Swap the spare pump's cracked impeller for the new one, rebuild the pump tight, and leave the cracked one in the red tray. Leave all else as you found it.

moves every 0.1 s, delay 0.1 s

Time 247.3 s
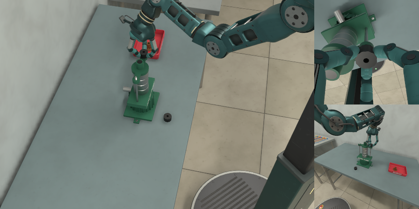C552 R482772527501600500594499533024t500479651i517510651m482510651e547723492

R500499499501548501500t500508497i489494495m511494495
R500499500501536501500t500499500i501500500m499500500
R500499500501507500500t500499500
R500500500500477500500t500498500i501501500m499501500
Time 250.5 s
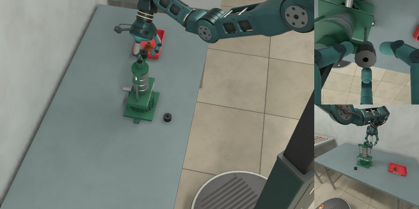C552 R482772528500600500529500596042t500471653i525514652m475515653e537709501

R500500499500493500500t500507500i495497500m505497500
R500500499500523500500t500509497i489494496m511493495
R501500500500543500500t500518490i477487486m524486485
R501501501500553500500t500529482i465480473m536479472
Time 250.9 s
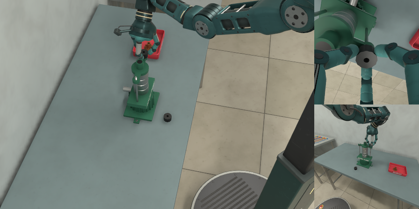C552 R482772527500600500548500588026t500478652i518511651m481511652e540713499

R501500500500556500500t500527484i467481475m534481474
R501499500500556500500t500529482i465480472m536479471
R501499500501556500500
R501499500501555501500t500522488i472484481m528484481
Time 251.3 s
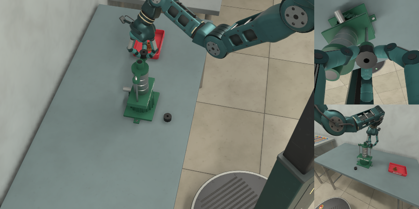C552 R482772527501600500597499523024t500479651i517510651m482510651e549725490

R500499500501548501500t500508497i490494495m511494495
R500499500501536500500t500499500i501500500m499500500
R500499500501507500500t500499500
R500500500500477500500t500498500i501501500m499501500
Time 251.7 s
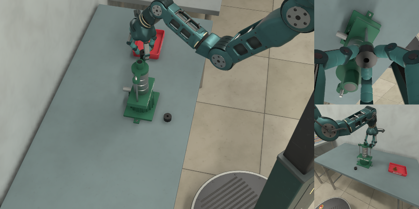C552 R482772527500600500597500477029t500477652i519511651m480511652e551729484

R500500500500458500500t500498500i501501500m499501500
R500500501500448500500t500494500i505503500m495503500
R500499501500445500500t500492500i507504500m493504500
R500499501500444501500i507504501
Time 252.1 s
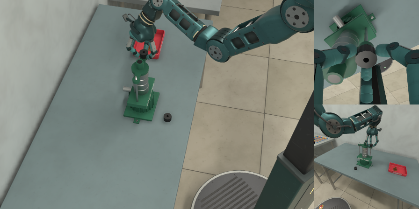C552 R483772527501600501589499547038t500472652i523513651m477514652e547723492

R500500501500444500500t500497501m496502501
R499500501500446500500t500502501i499499501m502499501
R499499500499452500500t500508501i493496501m508496501
R500499499499464500500t500512500i490494500m510494500
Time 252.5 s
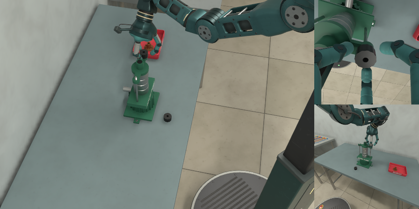C552 R482772528500600500529500596041t500471653i525515653m475514653e537709501

R500500499500493500500t500504499i497498499m502499499
R500500499500523500500t500510496i487493494m513493494
R501500500500543500500t500520490i476486485m525485484
R501500500500552500500t500530483i464479473m537479472
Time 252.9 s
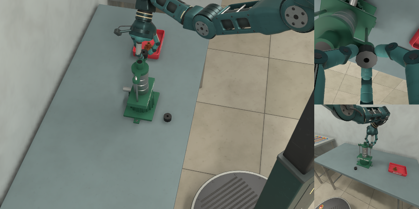C552 R482772527500600500548500588026t500478652i518511651m482511651e540713499

R500500500500556500500t500528484i467481475m534480474
R500499500500556500500t500530482i464479472m536479471
R500499500501556500500i465480472
R500499500501554500500t500523488i472484481m529483480
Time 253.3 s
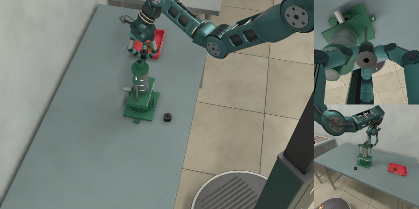C552 R482772527501600500597499523025t500479651i517510651m482510651e549726489

R500499500500548501500t500508497i490494495m511494495
R500499500500538501500t500499500i501500500m500500501
R500499500500522500500t500499500m499500500
R500500500500508500500t500498500i501501500m499501500
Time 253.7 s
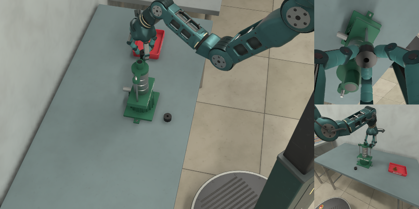C552 R482772527500600500595500468029t500477652i519511652m480511652e551729484

Rt500498500i501501500m499501499
R500500500t500494500i505503500m495503499
Rt500493500i507504500m492504499
Rm493504500
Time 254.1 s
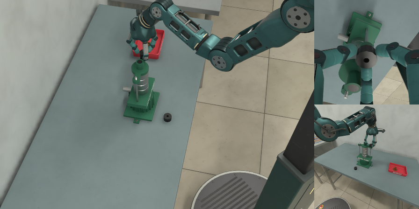C552 R482771528500600500594500467039t500472652i523513652m476514651e551729483

Rt500497501i504502501
R500500499500496500500t500498501i502501501m499501501
R500500500500483500500
R501500500500468500500
